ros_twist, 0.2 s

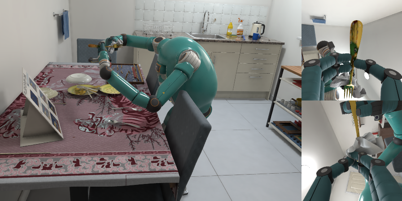R 448 -28 399, -20 94 27, -13 24 -96, 0, tips 0 -4 145, 12 4 147, -12 4 148. L 540 -1 385, -1 -91 42, 0 42 91, 4, tips 0 12 130, 12 -9 131, -12 -8 131. Base. Camera 744 1533 690, -30 -87 -38, -95 31 6

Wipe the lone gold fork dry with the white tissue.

right_twist: {linear: {x: -0.102, y: -0.002, z: -0.003}, angular: {x: -0.01, y: -0.18, z: -0.34}}
right_gripper: {position: 0.000}
right_thumb: {thumb_x: 0.000, thumb_y: 0.000, thumb_z: 0.000}
right_index: {index_x: 0.000, index_y: 0.000, index_z: 0.000}
right_middle: {middle_x: 0.000, middle_y: 0.000, middle_z: 0.000}
left_twist: {linear: {x: 0.000, y: 0.000, z: 0.000}, angular: {x: 0.00, y: 0.00, z: 0.00}}
left_gripper: {position: 0.000}
left_thumb: {thumb_x: 0.000, thumb_y: 0.000, thumb_z: 0.000}
left_index: {index_x: 0.000, index_y: 0.000, index_z: 0.000}
left_middle: {middle_x: 0.000, middle_y: 0.000, middle_z: 0.000}
cmd_vel: {linear: {x: 0.000, y: 0.000}, angular: {z: 0.00}}
